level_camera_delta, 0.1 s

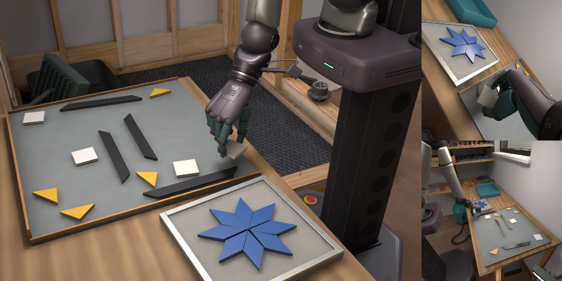R 43 585 834, -1 100 -2, -61 -2 -80, 30, tips 15 15 124, 15 75 126, 7 44 68, -10 41 60, -21 41 55. Base. Camera 650, 0 57 83, 100 0 0

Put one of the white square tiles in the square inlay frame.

R522495443496520504485t501505499i501495499m500500500r500500500l501500500 B500500500
